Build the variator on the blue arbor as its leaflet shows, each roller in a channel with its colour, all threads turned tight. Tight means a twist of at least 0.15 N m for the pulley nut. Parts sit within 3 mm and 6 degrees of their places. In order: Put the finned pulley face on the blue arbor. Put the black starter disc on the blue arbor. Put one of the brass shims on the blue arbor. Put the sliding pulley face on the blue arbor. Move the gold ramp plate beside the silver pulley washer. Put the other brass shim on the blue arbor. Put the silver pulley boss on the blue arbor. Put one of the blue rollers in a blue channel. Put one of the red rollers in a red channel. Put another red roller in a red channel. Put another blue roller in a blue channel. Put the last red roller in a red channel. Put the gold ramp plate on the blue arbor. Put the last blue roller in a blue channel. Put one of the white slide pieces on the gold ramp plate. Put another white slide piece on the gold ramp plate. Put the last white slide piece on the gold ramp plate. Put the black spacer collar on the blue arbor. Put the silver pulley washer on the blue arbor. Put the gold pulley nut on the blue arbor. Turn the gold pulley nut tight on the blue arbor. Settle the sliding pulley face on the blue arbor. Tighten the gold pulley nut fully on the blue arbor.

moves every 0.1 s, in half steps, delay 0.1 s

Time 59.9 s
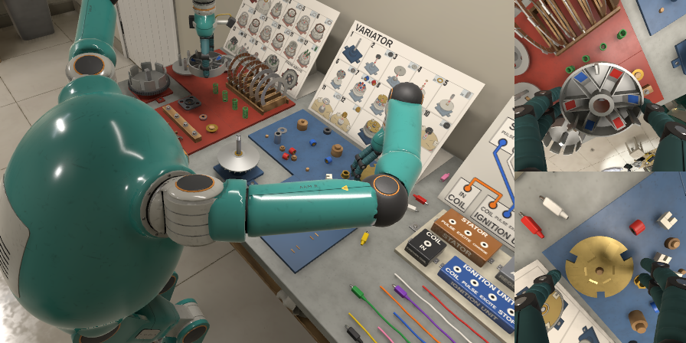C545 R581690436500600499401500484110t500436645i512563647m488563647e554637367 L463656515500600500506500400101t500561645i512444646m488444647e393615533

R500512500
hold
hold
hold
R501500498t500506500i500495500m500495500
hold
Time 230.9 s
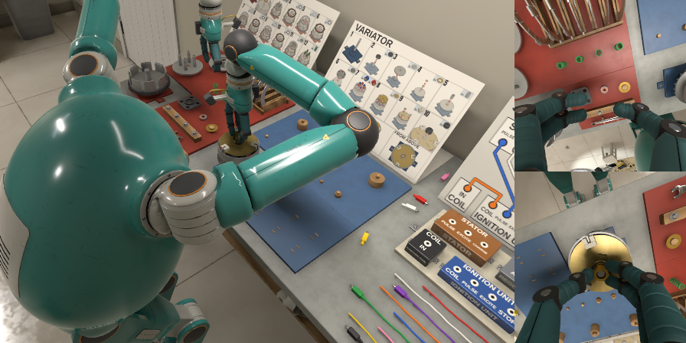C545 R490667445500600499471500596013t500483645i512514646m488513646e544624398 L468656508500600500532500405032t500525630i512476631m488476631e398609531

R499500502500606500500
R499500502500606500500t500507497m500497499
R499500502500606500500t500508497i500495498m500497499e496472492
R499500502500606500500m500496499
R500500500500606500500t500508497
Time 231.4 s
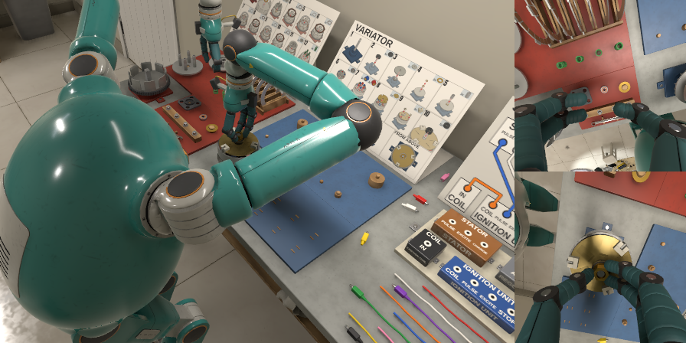C545 R489667445500600500563500578012t500484645i512514646m488512646e544617395 L468656508500600500532500405032t500525630i512476631m488476631e398609531

R502500501500606500500i500495498
R502500501500606500500e495472490
R501500503500606500500
R502500501500606500500
R502500501500606500500e493472491
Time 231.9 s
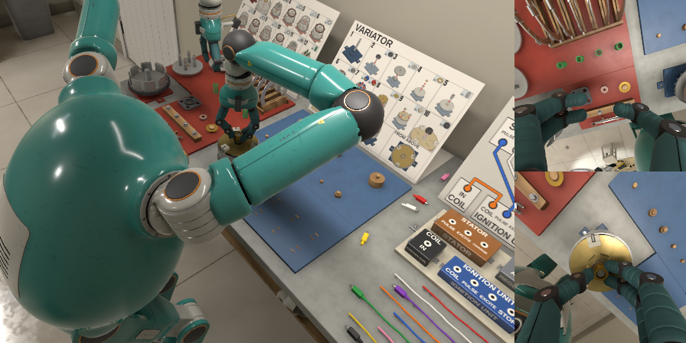C545 R489667445500600500600500491012t500484645i512513646m488512646e542610393 L468656508500600500532500405032t500525630i512476631m488476631e398609531

R502500501500606500500
R502500501500606500500
R503500499500606500500e490472492
R503500499499606502500
R501500498500606500500
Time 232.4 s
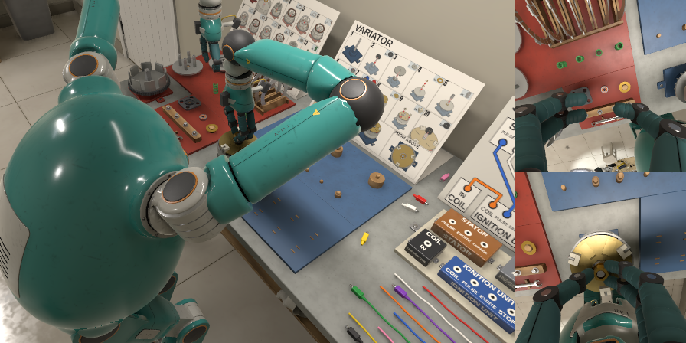C545 R489667446500600500547500412012t500484645i512513646m488512646e540603392 L468656508500600500532500405032t500525630i512476631m488476631e398609531

R501500498498606499500e486468493
R501500498500606500500
R501500498500606500500
R501500498499604502500t500507497i500496499m500498499
R501500498499604502500t500508497m500497499e483472494
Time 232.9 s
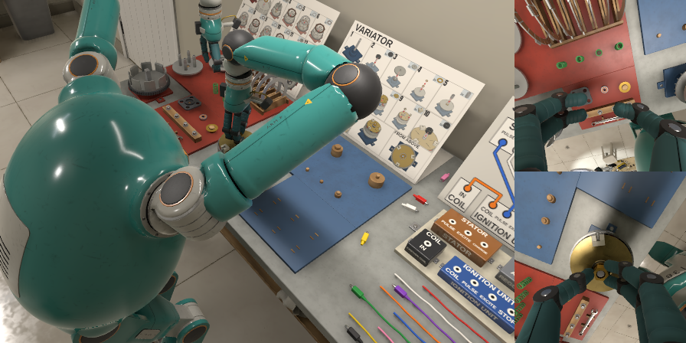C545 R489667446500600500452500412012t500484645i512513646m488512646e537596390 L468656508500600500532500405032t500525630i512476631m488476631e398609531

R501500498500606500500i500495499
R499500497500606500500t500507498i500496499m500497499
R498502499500606500500t500508497i500495498e476468496
R498502499500606500500t500507498i500496499
R498500499500606500500t500508497
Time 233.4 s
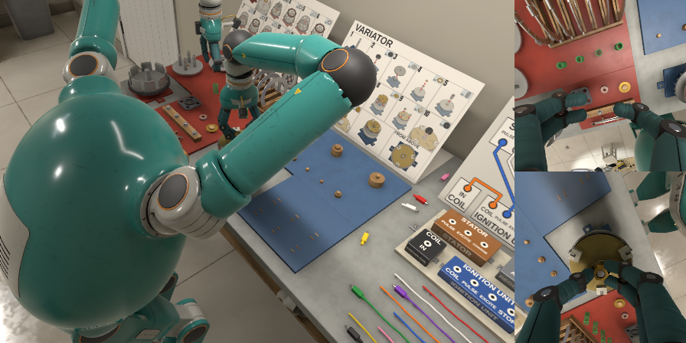C545 R490667445500600500400500491012t500483645i512513646m488512646e532588388 L468656508500600500532500405032t500525630i512476631m488476631e398609531

R498500499499598502500t500509497i500496499
R498502499499562502500
R497502501500522500500
Rm500496499
hold
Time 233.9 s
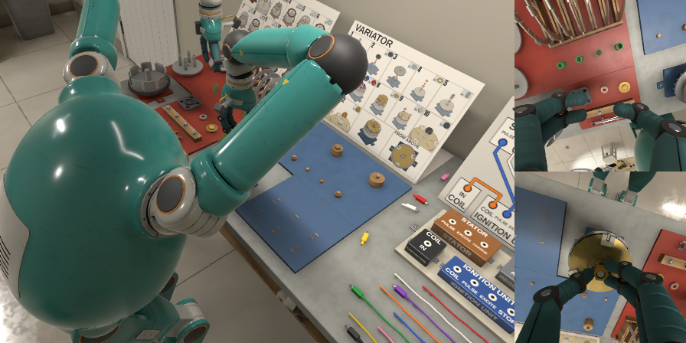C545 R490667445500600499416500555012t500484645i512513646m488512646e527582387 L468656508500600500532500405032t500525630i512476631m488476631e398609531

hold
hold
hold
R500500500500500500500
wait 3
R500500500
hold
hold
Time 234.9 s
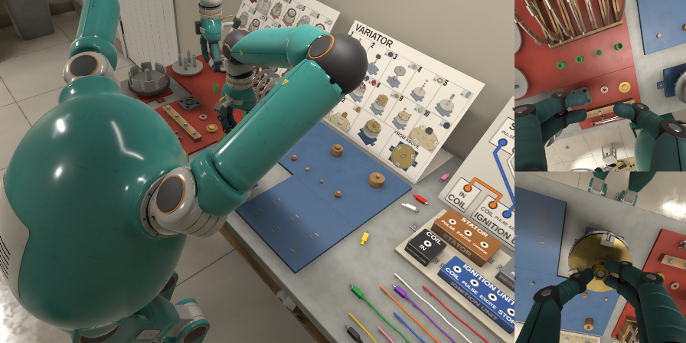C545 R490667445500600499416500555012t500484645i512513646m488512646e527582387 L468656508500600500532500405032t500525630i512476631m488476631e398609531

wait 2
R498500499500496500500t500504498i500498499m500498499
R497502501500490500500t500499500i500501500m500501500
R497502501500488500500t500498500i500502500m500502500
R498502499500484500500t500498500i500503500m500504500
R500502500500450500500t500497500i500505500m500505500
R500500500500412500500t500495500i500507501m500509501
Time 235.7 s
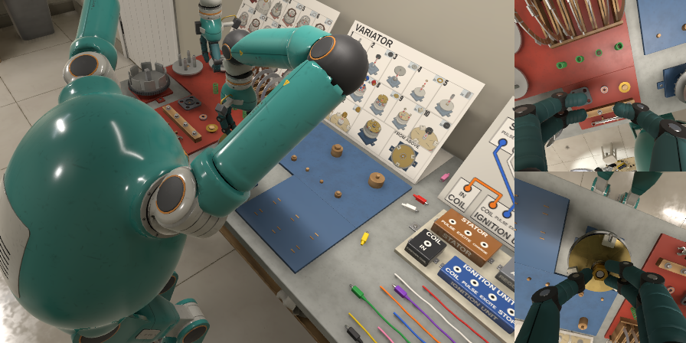C545 R489667445500600500412500547015t500481646i512515646m488513646e528583387 L468656508500600500532500405032t500525630i512476631m488476631e398609531

R501500498500394500500t500496500m500510501
R503500499500390500500t500498500m500506501e520528505
R502500501500390500500
R500500500500390500500
R500500500500390500500
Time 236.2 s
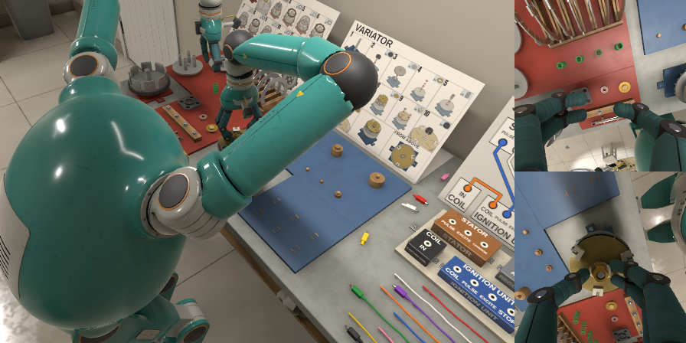C545 R490667445500600499410500457028t500477646i512521647m488522647e534591388 L468656508500600500532500405032t500525630i512476631m488476631e398609531

R502500501501390498500m500499500
R501500503500392500500e513524506
R499500502500392500500
R499500502500390500500
R499500502500390500500
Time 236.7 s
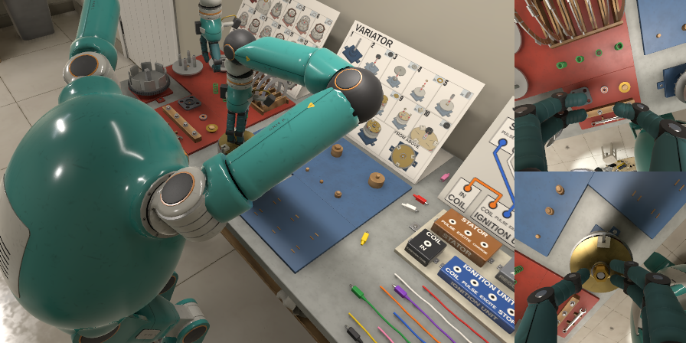C545 R490667446500600499489499401027t500477646i512521647m488521647e538599390 L468656508500600500532500405032t500525630i512476631m488476631e398609531

R499500504500390500500e509526510
R499500504500390500500
R497500503500390500500
R496500501500390500500e507524509
R496500501502390501500
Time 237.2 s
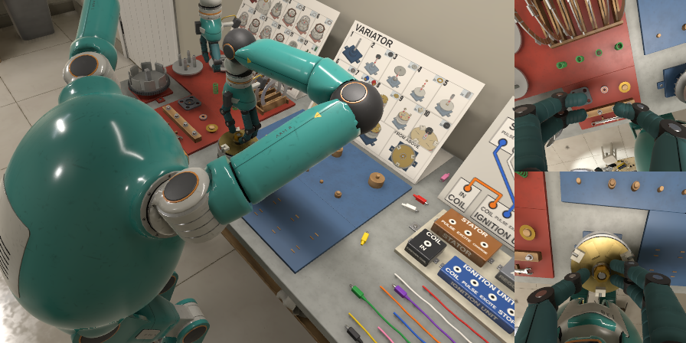C545 R489667446500600499579499439027t500477646i512521647m488521647e541607394 L468656508500600500532500405032t500525630i512476631m488476631e398609531

R496500501500390500500
R496502499500392500500
R496500499500392500500e504522508
R497500497500390500500
R495500496500390500500
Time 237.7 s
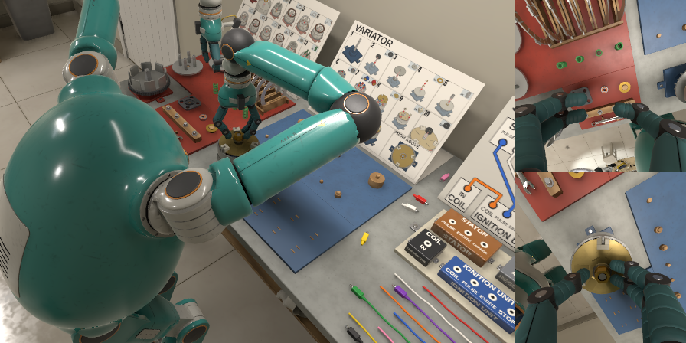C545 R488667446500600500594500535027t500477646i512521647m488521647e542614396 L468656508500600500532500405032t500525630i512476631m488476631e398609531

R498500495500390500500e502520507
R499500496500398500500
R499500497500436500500
R498500499500476500500
R500500500
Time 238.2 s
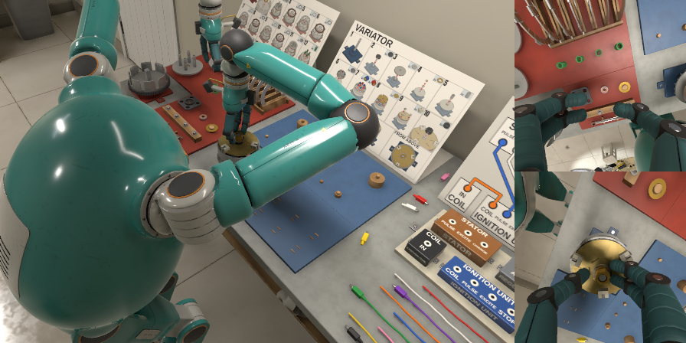C545 R488667445500600500532500595027t500477646i512521647m488521647e543620398 L468656508500600500532500405032t500525630i512476631m488476631e398609531

hold
Rt500505500i500495500m500496500
Rt500506500i500494500m500495500
Rm500495500
Rt500506500i500494500m500499500
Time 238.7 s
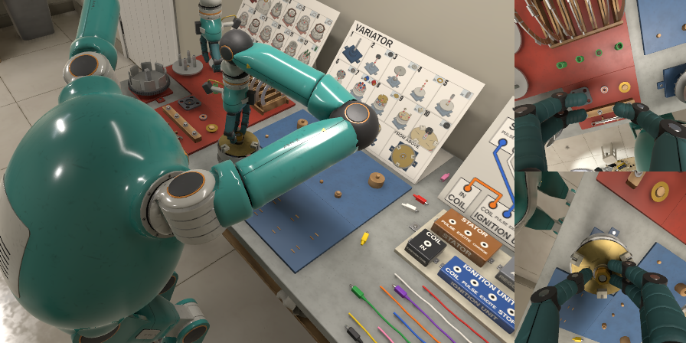C545 R488667445500600500530500595020t500481646i512517647m488519647e543620398 L468656508500600500532500405032t500525630i512476631m488476631e398609531

Rt500506500i500494500
Rt500506500i500494500
Rt500506500i500494500
Rt500500499i500494500
Ri500494499
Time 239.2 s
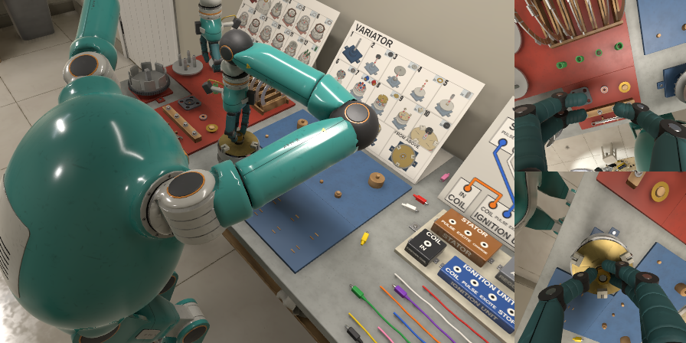C545 R488667445500600500530500595010t500488646i512509647m488519647e543620398 L468656508500600500532500405032t500525630i512476631m488476631e398609531

Rt500513494i500492496m500490496
Rt500524488i500486492m500481493
Rt500524488m500481493
R501498503500508500500t500524487i500489494m500478491
R502500505500544500500t500525485i500490494m500475489
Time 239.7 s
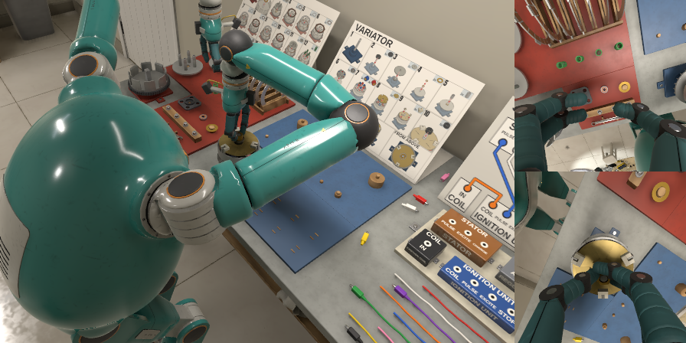C545 R487667445500600500531500595001t500491645i512498642m488519647e543620398 L468656508500600500532500405032t500525630i512476631m488476631e398609531

R504500508500582500500t500527483i500488493m500472487
R504498508500602500500
R506498506500606500500i500490494e496472492
R508498507500608500500e495470490
R509498505500608500500e495470490
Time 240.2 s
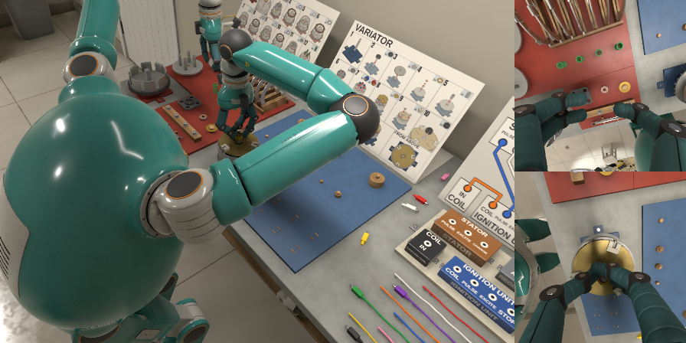C545 R488667447500600500589500546000t500491644i512496641m488519647e543616397 L468656508500600500532500405032t500525630i512476631m488476631e398609531

R509500503500606500500e498476489
R510500501500606500500e496474488
R511498499499608502500e496476486
R510498497500608500500e497474484
R508500496500606500500e496476488
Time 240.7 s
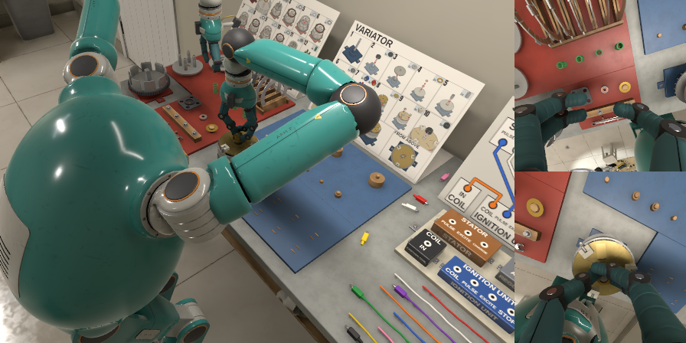C545 R489667448500600500587499451000t500491644i512496641m488519647e541609395 L468656509500600500532500405032t500525630i512476631m488476631e398609531

R508500494500606500500
R506500494500606500500
R505500491502606501500e493472483
R503500491501608503500e492468480
R501500490501604503500
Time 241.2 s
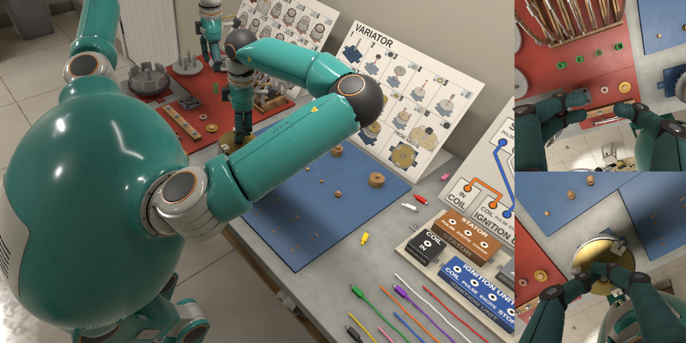C545 R491667447501600500509500400000t500491644i512496641m488519647e539602392 L468656509500600500532500405032t500525630i512476631m488476631e398609531

R499500491500592500500
R498500493500578500500
R498500495500572500500
R496498494500570500500t500526484
R496498494500570500500e486474491
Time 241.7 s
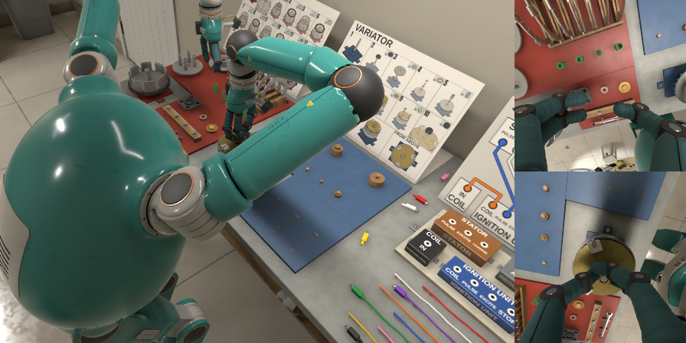C545 R492667445501600499437500422000t500491644i512496641m488519647e538597389 L468656508500600500532500405032t500525630i512476631m488476631e398609531

R495500496502570501500
R495498496502570501500
R494498498502570501500
R494500500501570498500
R492498499501570498500
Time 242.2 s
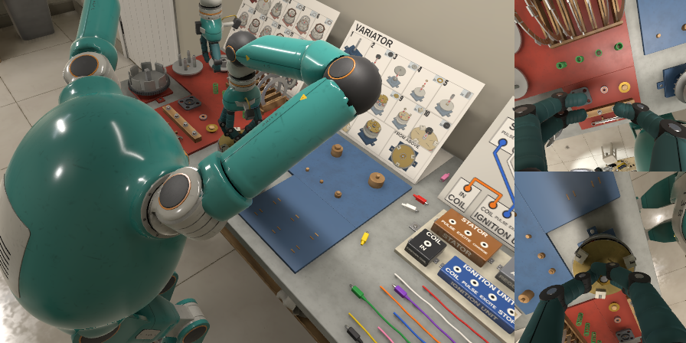C545 R491667444500600499403500475000t500491644i512496641m488519647e535591387 L468656508500600500532500405032t500525630i512476631m488476631e398609531

R494498500502572501500t500526485m500471486
R493500502502568501500e482474496
R495498502500546500500
R496498505501524498500
R496500505503514499500
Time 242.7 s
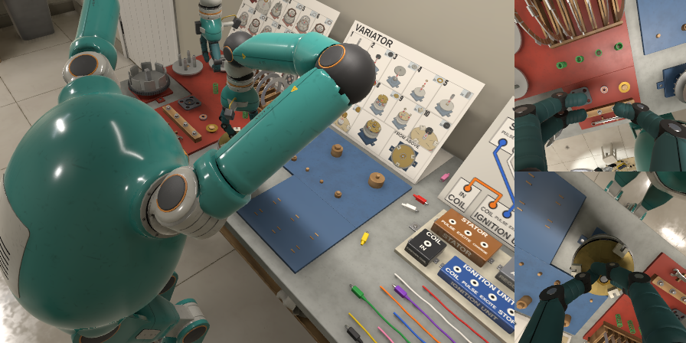C545 R490667443500600499403500526000t500491645i512496641m488520647e531586386 L468656508500600500532500405032t500525630i512476631m488476631e398609531

R497500503502512501500
R497500503500512500500
R496500505501510498500
R496498505501508498500
R498498506500508500500
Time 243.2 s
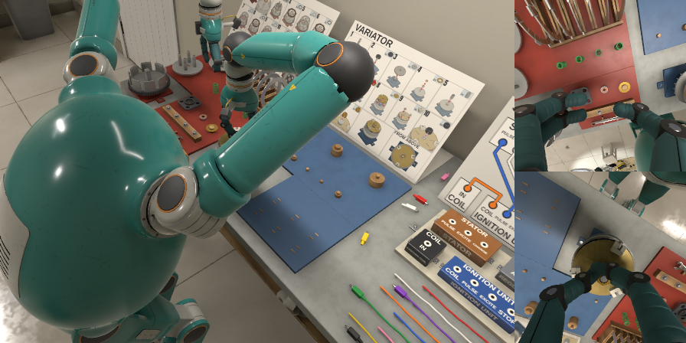C545 R490667443500600499406501535000t500491645i512496641m488520647e530585386 L468656508500600500532500405032t500525630i512476631m488476631e398609531

hold
R498500506503506499500
R498500506503506499500
R498498506500506500500
R498498506500504500500
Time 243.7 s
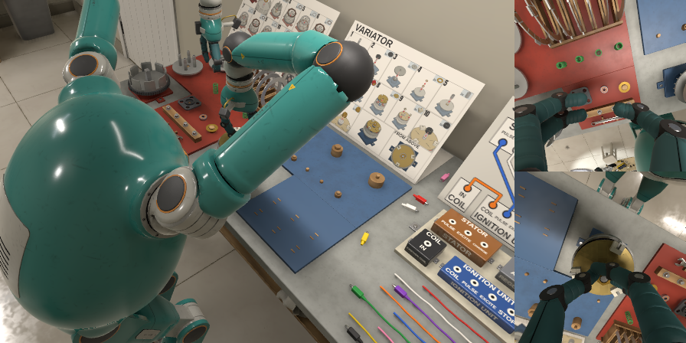C545 R490667443500600499408500539000t500491645i512496641m488520647e530585386 L468656508500600500532500405032t500525630i512476631m488476631e398609531

hold
hold
R499500502500500500500
Rt500526485m500470485
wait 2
R500500500500500500500
hold
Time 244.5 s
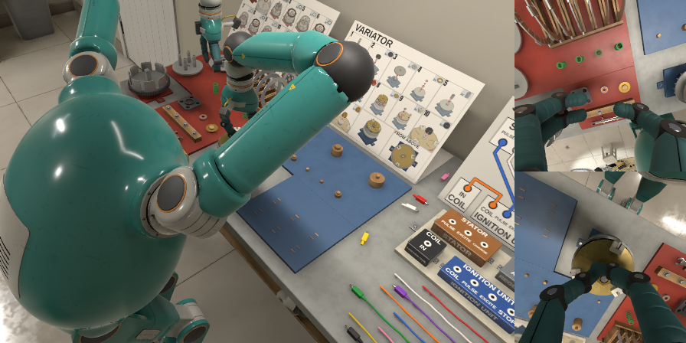C545 R490667443500600499408500540000t500491645i512496641m488520647e530585386 L468656508500600500532500405032t500525630i512476631m488476631e398609531

hold
Rt500525486m500469485
Rt500517491i500494496m500477490
R497500503501500498500t500504498i500499499m500493498
R496498505t500498500i500502500m500501500
R498498506501500498500t500497500i500503500m500503500
R499500504t500497499i500505500m500505500
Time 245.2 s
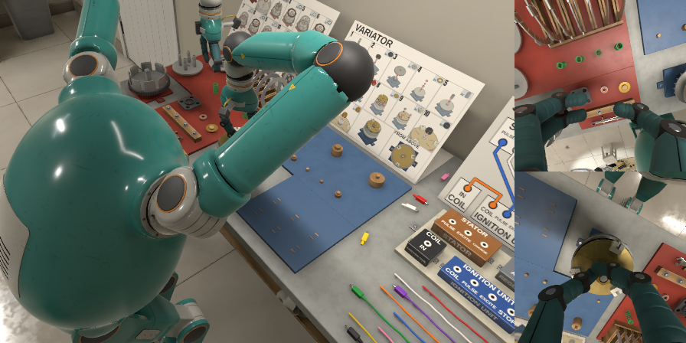C545 R490667443500600499408500539003t500488645i512497641m488520647e530585386 L468656508500600500532500405032t500525630i512476631m488476631e398609531

R499500502501496498500t500495500i500507501m500505500
R500500500500490500500t500490500i500518504m500507500
R500500500500488500500t500490501i500520505m500503500
R502500501500482500500t500494501i500521505m500499500
R503500503500448500500i500512502m500495499
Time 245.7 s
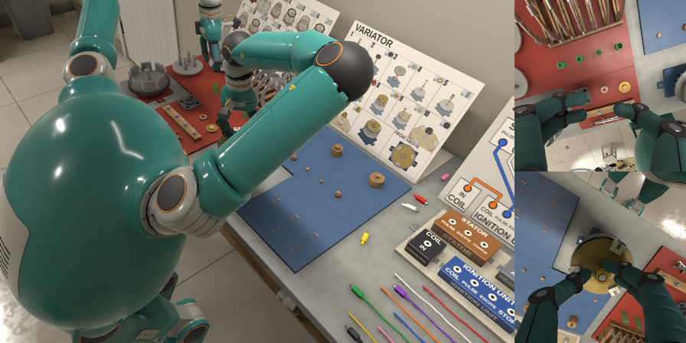C545 R490667444501600500405501533026t500478645i512515645m488527647e530585386 L468656508500600500532500405032t500525630i512476631m488476631e398609531

R505500504500414500500i500504501
R505500504500398500500m500496500
R504500506501396498500m500498500e516526508
R502500505499396497500
R501500504498404499500
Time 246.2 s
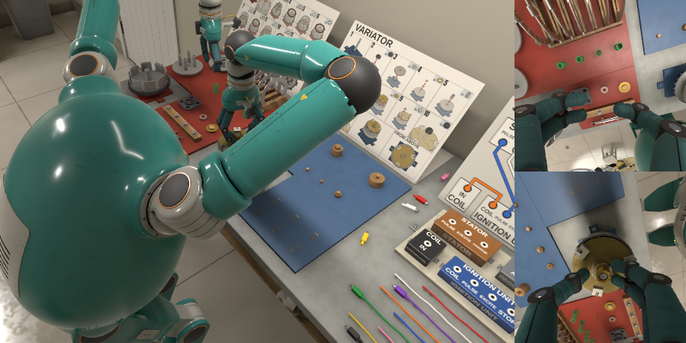C545 R491667445501600500412501453028t500477646i512522647m488522647e535592388 L468656508500600500532500405032t500525630i512476631m488476631e398609531

R499500502500442500500
R499500502
R500500500500498500500
hold
hold
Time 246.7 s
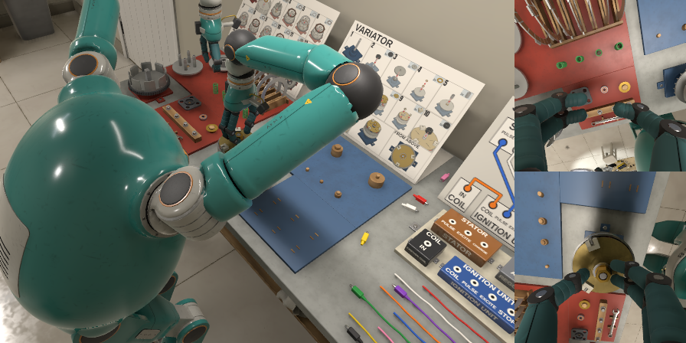C545 R491667445501600500434500425028t500477646i512522647m488522647e537595389 L468656508500600500532500405032t500525630i512476631m488476631e398609531

R501502498t500506500i500495500m500495500
R501502496
Rt500506500i500495500m500495500
Rt500506500i500495500m500495500
Rt500506500i500495500m500500499
R502500501t500506500i500495500m500501500
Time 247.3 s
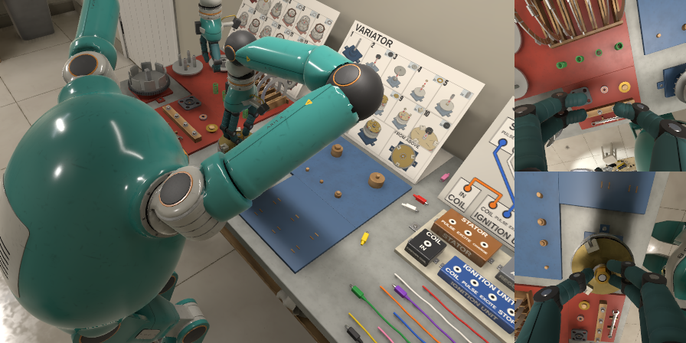C545 R491667445501600500433500425016t500484646i512516647m488518647e537596389 L468656508500600500532500405032t500525630i512476631m488476631e398609531

Rt500501499i500495500
Ri500495500
Ri500495500
Rt500506498i500497499m500495499
R500500500t500515494i500491495m500489496
Rt500522489i500485492m500483493
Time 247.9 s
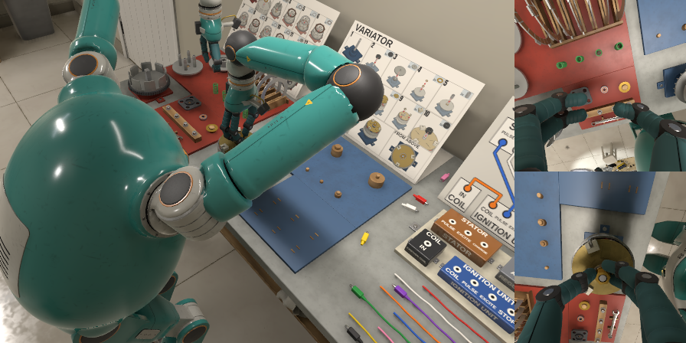C545 R491667445501600500433500425011t500487645i512510647m488519647e537596388 L468656508500600500532500405032t500525630i512476631m488476631e398609531

Rt500521489i500484492m500482493
hold
Rt500522488i500493496m500478491
R498498499500502500500t500524486i500493496m500475489
R497500497500516500500t500527484i500491495m500473488
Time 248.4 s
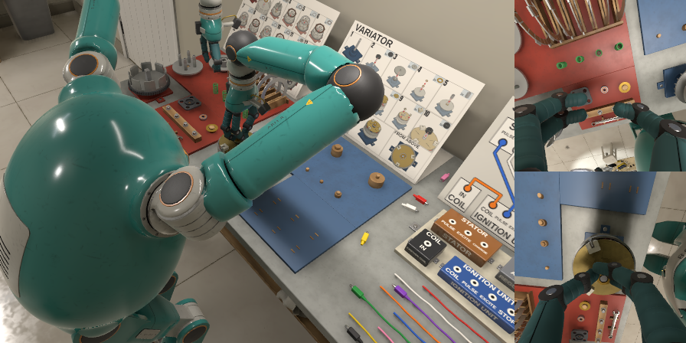C545 R491667445501600500433500425001t500490644i512498641m488519647e537596388 L468656508500600500532500405032t500525630i512476631m488476631e398609531

R497500497500528500500t500526484
R497500497500532500500i500491495m500472488
R496500499501530498500t500526484
R496500499503524499500m500472487
R496500499502518501500
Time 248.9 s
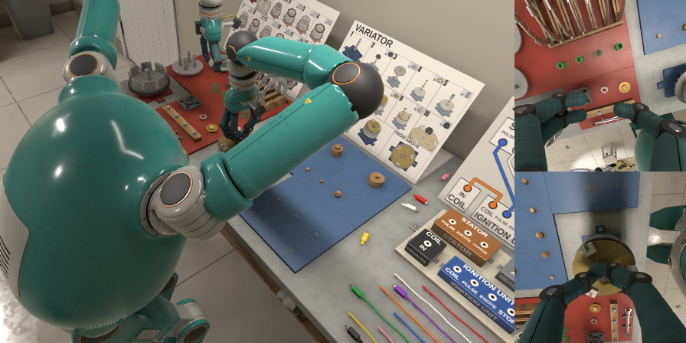C545 R491667445501600499419500441000t500491644i512497640m488519647e536594388 L468656508500600500532500405032t500525630i512476631m488476631e398609531

Re494492498
hold
hold
hold
R496500501501518498500
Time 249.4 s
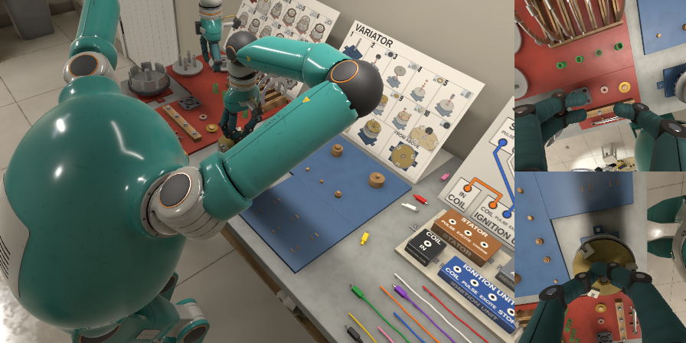C545 R491668444500600500415500447000t500491644i512497640m488519647e536593387 L468656508500600500532500405032t500525630i512476631m488476631e398609531

R494500498501532498500
R494500498500534500500
R494500500502530501500
R496500501502524501500
R496500501500518500500
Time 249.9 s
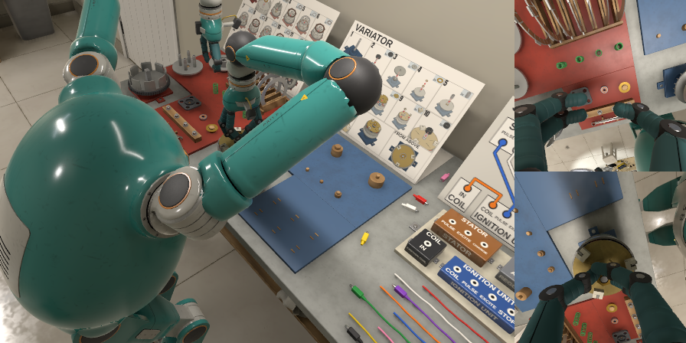C545 R491667444500600499406500467000t500491644i512496640m488520647e535591387 L468656508500600500532500405032t500525630i512476631m488476631e398609531

R495500502501512498500
hold
hold
R500500500500500500500
hold
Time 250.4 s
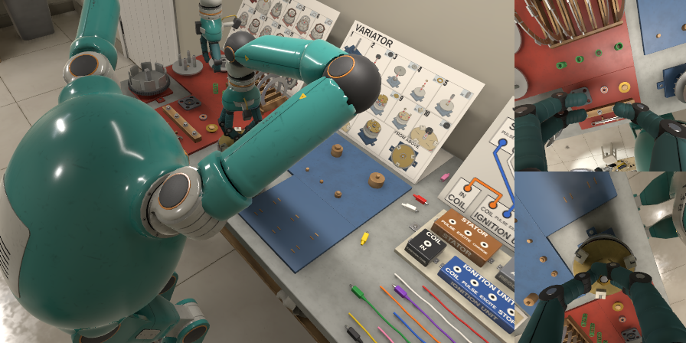C545 R491667444501600500403501475000t500491644i512496640m488520647e534591387 L468656508500600500532500405032t500525630i512476631m488476631e398609531

hold
hold
R500500500500500500500
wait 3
Rt500523486i500493496
R497500501t500511494i500497498m500486495
R496500501501502498500t500499500i500501500m500500501
